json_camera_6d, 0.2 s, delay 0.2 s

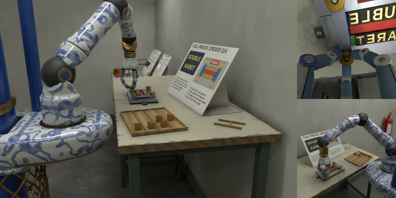R -90 -69 1418, 3 96 27, -52 25 -82, 19, tips 0 -17 146, 15 9 146, -16 9 146. Base. Camera 359, -2 -96 -26
{"arm": {"position": [-0.090, -0.069, 1.418], "rotation": [0.856, 0.119, -0.502, -0.516, 0.246, -0.821], "gripper": 0.019, "thumb": [0.000, -0.017, 0.146], "index": [0.015, 0.009, 0.146], "middle": [-0.016, 0.009, 0.146]}, "base": [0.000, 0.000, 0.000]}

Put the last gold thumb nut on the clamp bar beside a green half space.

{"arm": {"position": [-0.089, -0.070, 1.419], "rotation": [0.752, 0.159, -0.640, -0.659, 0.220, -0.719], "gripper": 0.005, "thumb": [0.000, -0.008, 0.141], "index": [0.004, 0.002, 0.140], "middle": [-0.003, 0.002, 0.139]}, "base": [0.000, 0.000, 0.000]}
